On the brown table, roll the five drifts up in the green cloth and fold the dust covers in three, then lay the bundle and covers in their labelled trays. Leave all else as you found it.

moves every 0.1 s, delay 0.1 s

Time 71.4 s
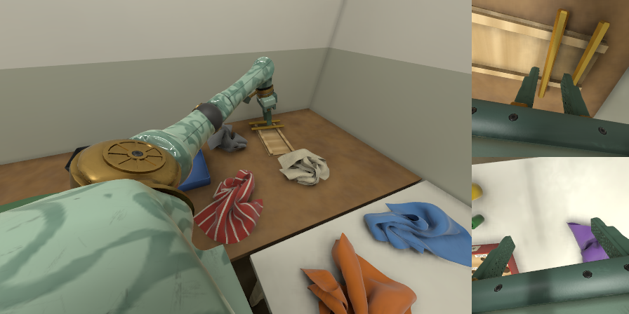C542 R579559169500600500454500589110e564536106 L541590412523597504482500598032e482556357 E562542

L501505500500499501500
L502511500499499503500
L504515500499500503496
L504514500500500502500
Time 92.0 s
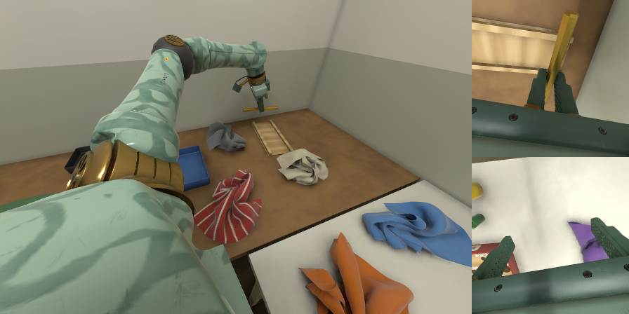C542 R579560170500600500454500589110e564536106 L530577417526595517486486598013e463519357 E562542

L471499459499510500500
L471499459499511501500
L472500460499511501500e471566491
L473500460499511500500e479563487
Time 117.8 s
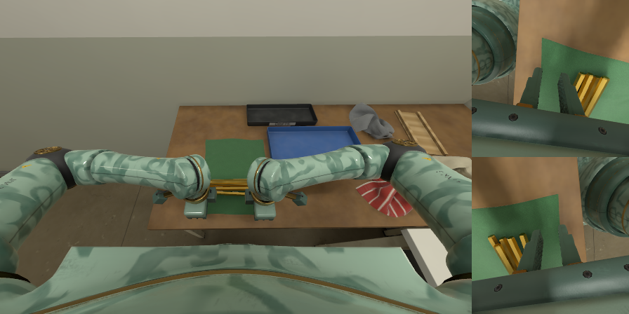C558 R520626284500600500500500400022e591574295 L479626286500600500501500600024e407575291 E500558

R500516499 L501516499
R501513499e502512490 L500513499
R500509499 L500509500
R500505500 L500506500
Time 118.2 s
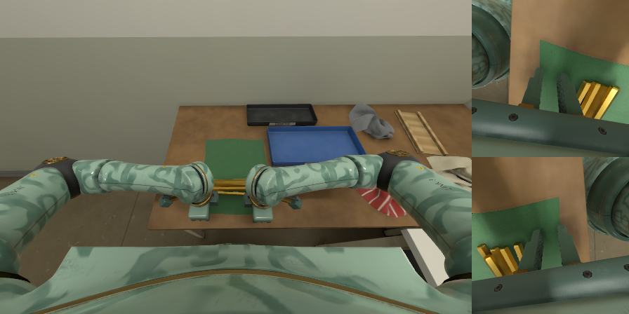C558 R520634284500600500499500400022e591580291 L480633286500600500501500600021e407580288 E500558

R500502500
hold
hold
R500501500
L500501500
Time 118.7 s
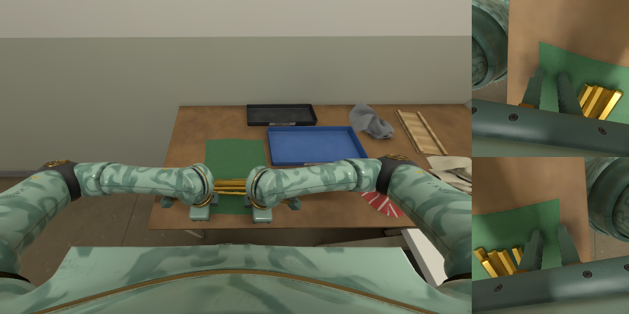C558 R520635284500600500499500400022e592581290 L480635286500600500501500600021e407581287 E500558

L500502500
R500502500 L500502499
L500503499
hold
R500502501500500500495 L500502500499500500496
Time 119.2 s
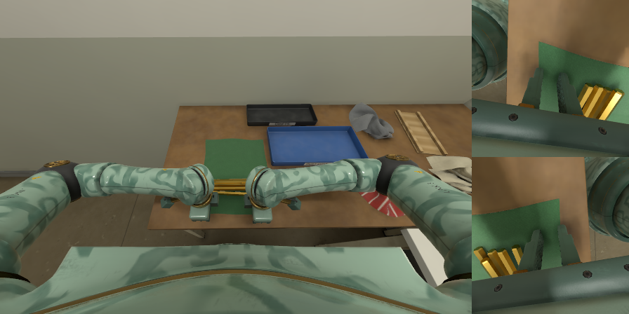C558 R520635284500600500499500400022e592581291 L480635286500600500501500600021e407581287 E500558

L500502501
R500501502500500500496 L500502502500500500495
R500501503 L500502502
R500502503500500500496 L500502502500500500497
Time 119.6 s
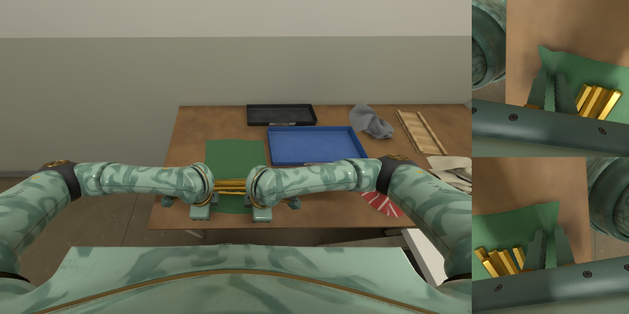C558 R520635285500600500500500400014e592581291 L480635287500600500501500600013e407581287 E500558

R500502503 L500502503
R501502503501500500497 L500502502500500500497
R501501504 L500502503
R500502503500500499495 L499502502500500501495
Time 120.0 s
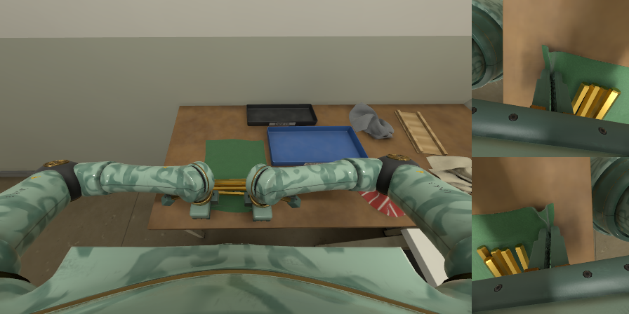C558 R520635286499600500500500400004e592581291 L480635287501600500501500600004e407581287 E500558

R500502503 L499502503
L499502502500500500500
R501502502500501500500
L500502501
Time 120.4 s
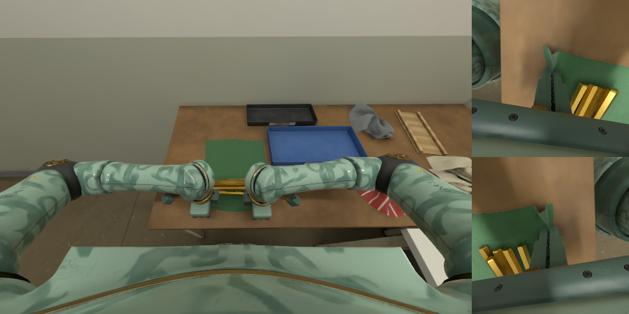C558 R520635287500600500500500400002e592580291 L480635288500600500501500600002e407580287 E500558

hold
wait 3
R500500501 L499500502
R500498502 L499498502
R500493503 L499494503
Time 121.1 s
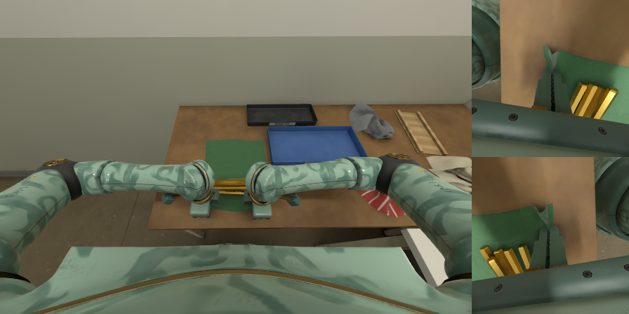C558 R520635287500600500499500400002e592580291 L480635288500600500501500600002e407580287 E500558

R500489504 L500490504
R501488506 L500488506
R501488507 L500488507
R500489509 L499489509
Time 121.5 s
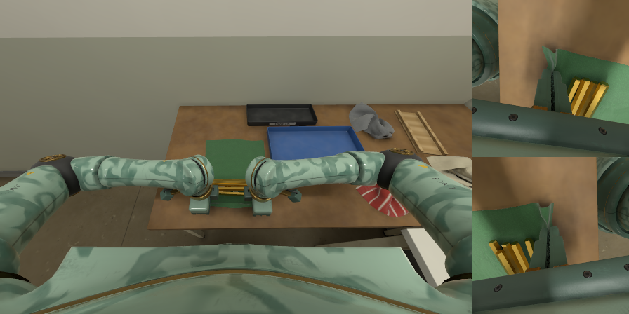C558 R520631289500600500499500400002e592577293 L480631290500600500501500600002e407578289 E500558

R500490510 L499490510
R500491510 L500491510
R501492511 L500492511
R501492512 L500492512
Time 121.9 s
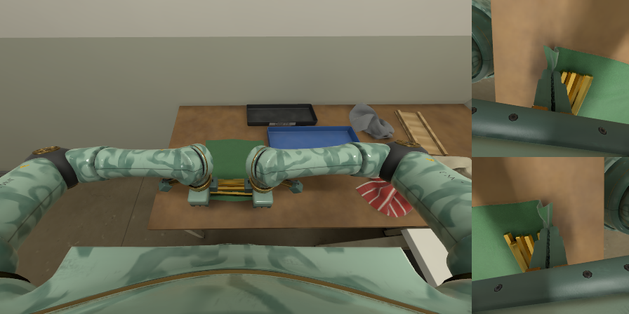C558 R520626293500600500499500400002e592574295 L480627294500600500501500600002e407574292 E500558

R500492512 L500492511
R500493512 L499493511
R500494512 L499494510
R501495512 L500494511
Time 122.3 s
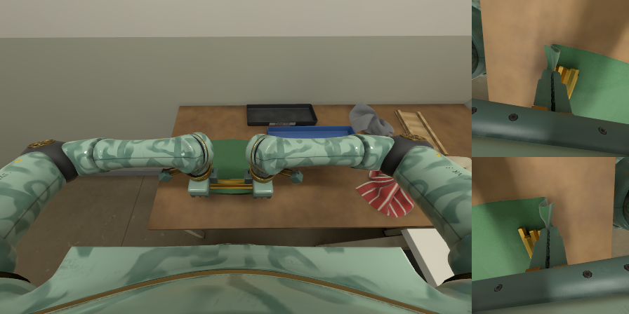C558 R520623298500600500499500400002e592571297 L480624300500600500501500600002e407571294 E500558

R501495513 L500495511
R501497513 L500498511
R500500512 L499500510
R500500508e499503499 L499500508
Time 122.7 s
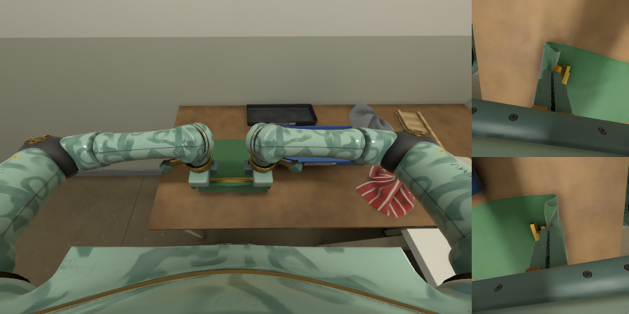C558 R520621304500600500499500400002e592569298 L480622305500600500501500600002e408569295 E500558

R500500505 L500500505
R501500502
hold
hold
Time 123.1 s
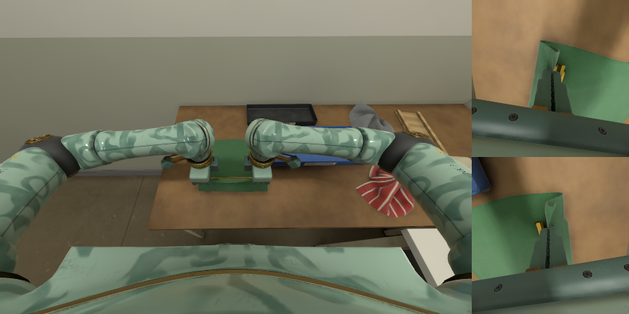C558 R520621307500600500499500400002e591569298 L480622307500600500501500600002e408569295 E500558

hold
R500500501 L499499501499499500500
R500500502498500500500 L499500502498499501500
R500501503495500500500 L499501503496500501500
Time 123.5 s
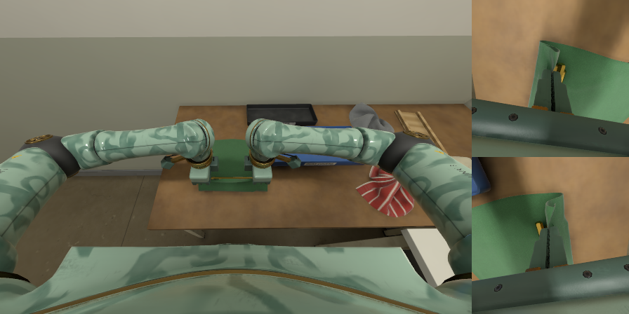C558 R520622307500600500499500400002e591569298 L480622307500600499501501600002e408569295 E500558

R501501504494500500500 L500501505494500500500
R501501505493500500500 L500500506493500500500
R501502506492501499500 L500501506492500500500
R501502506492501499500 L500502506491500500500e506502502
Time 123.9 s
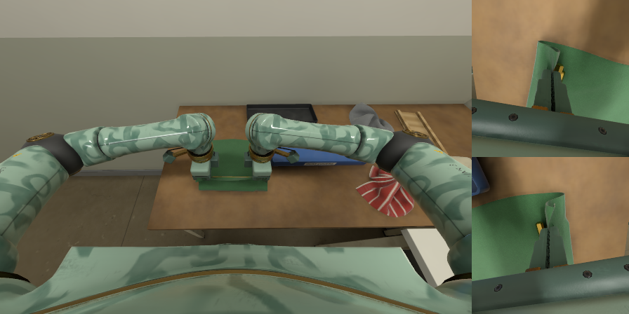C558 R520622309500600491500491400002e591569298 L480623309500600491500509600002e409569296 E500558

R500502506492500500500 L499502506491500500500
R500503505491500500500 L499503505491500500500
R501504505490500500500 L500503505491500500500
R501504505490500500500 L500504505491500501500
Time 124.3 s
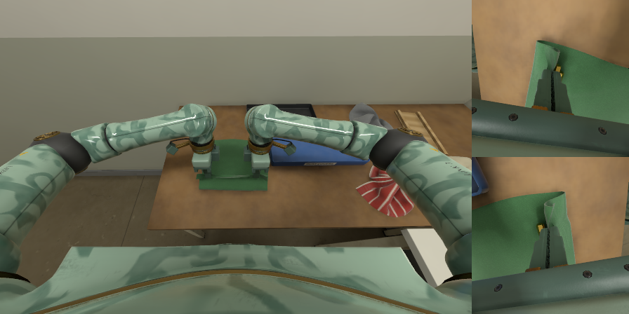C558 R520624311500597478499478403002e588569300 L480624312500597477500523597002e412569298 E500558

R500503505491500500500 L499504505491500501500
R500503504492500500500 L499504504491500500500
R500503504492500500500 L499503503492500500500
R501502503494500500500 L500502502494500500500
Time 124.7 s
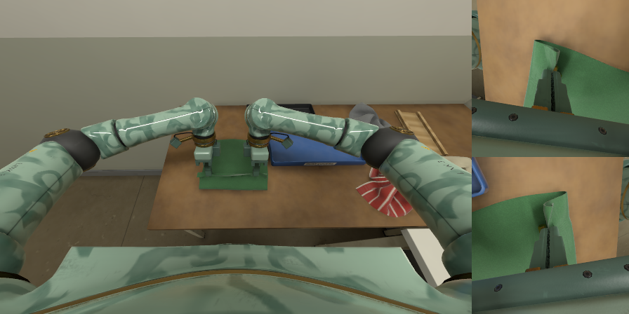C558 R520625313499593464499464407002e584569301 L480626314500593464500536593002e416569299 E500558

R501501502497500500500 L500502502496500500500
hold
hold
hold
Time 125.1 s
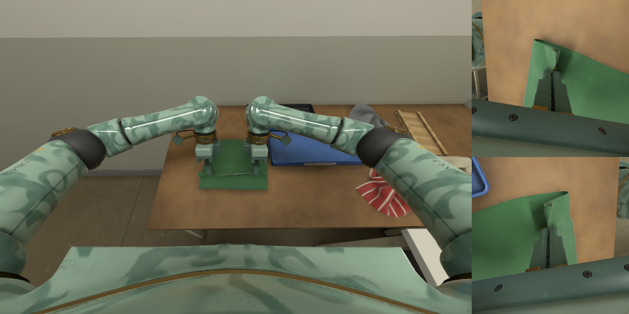C558 R520626315499591458499458409002e583569301 L480627315500591458500542591002e418569300 E500558

R501501501498500499500 L499500500499500501500
R501502502496500499500 L499501501497500501500
R501502503495499500500 L499503503495500500500
R501503503494499500500 L500503504494501500500
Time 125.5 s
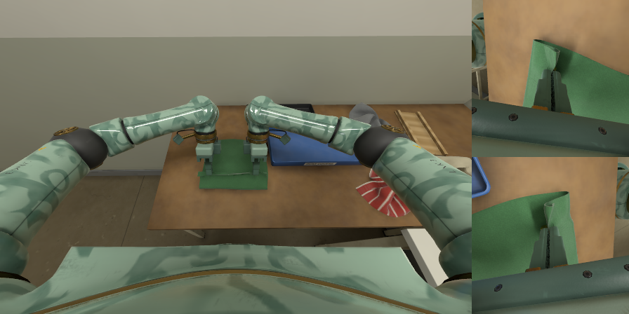C558 R520627315500589455499455411002e581569302 L480627315500589455500545589002e419569301 E500558

R501503503493500500500 L500503504494501500500
R501504504493500499500 L499504504494500500500
R500505503495500499500 L499505504495500501500
R501506502496500499500 L499506503496500501500
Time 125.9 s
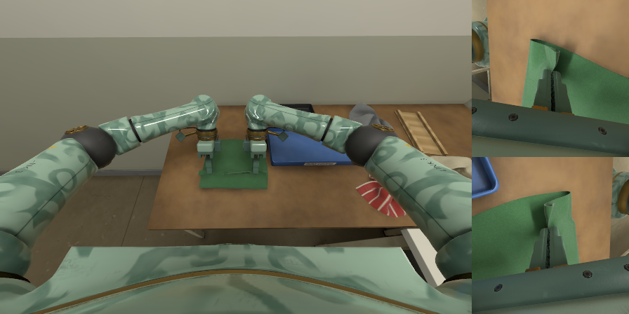C558 R520629317500584446499446416002e577569303 L480629317500584446500554584002e423570302 E500558

R501505502497500500500 L499505502497500500500
R501503502498500500510 L499503501498501500510
R501502502499499500508 L499502502499501501508
R500500502500499500506 L500501503500500501511
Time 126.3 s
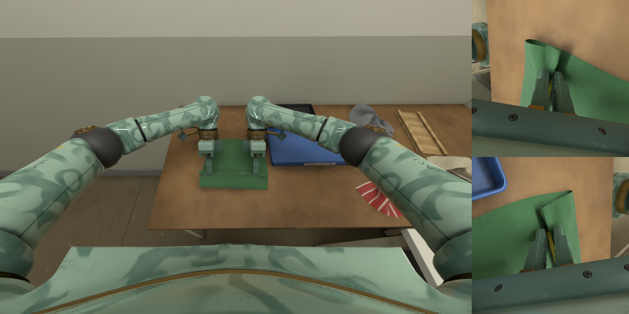C558 R520631318500582442499442418010e574570303 L480631318499582443501557582011e427570302 E500558

R500499504 L500499504
R500498506 L500498505501500500508
R500497506503500500500 L500497506503500500500
R500495506507500500505 L500495507507500500503
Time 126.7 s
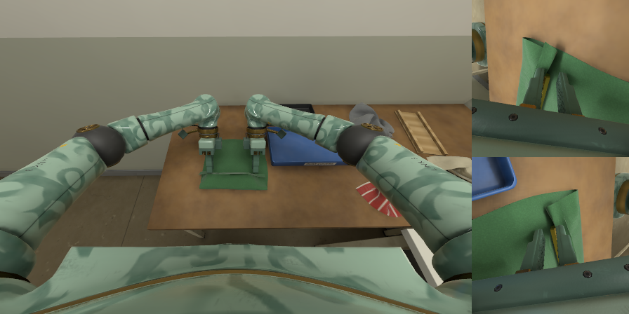C558 R520630320500582443500443418018e572570303 L480631320499583444500556583019e428570303 E500558

R499492507511500500500 L501492507511500500500
R499490507515500500511 L502490506514500499511
R498489503516501501500 L502489502516500498500
R497488497515501503511 L502488497516500497511
